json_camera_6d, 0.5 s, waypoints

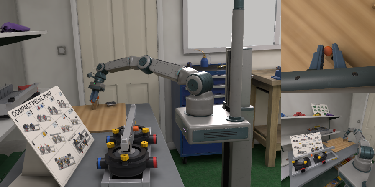R -318 45 1940, -29 94 -18, -77 -11 63, 17. Base. Camera 1399, -4 -97 -22
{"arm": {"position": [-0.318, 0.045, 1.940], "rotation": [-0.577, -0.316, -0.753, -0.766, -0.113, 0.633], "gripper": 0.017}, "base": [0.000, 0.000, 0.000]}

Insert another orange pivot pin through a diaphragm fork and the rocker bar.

{"arm": {"position": [-0.319, -0.006, 1.894], "rotation": [-0.502, -0.309, -0.808, -0.804, -0.176, 0.568], "gripper": 0.000}, "base": [0.000, 0.000, -0.001]}
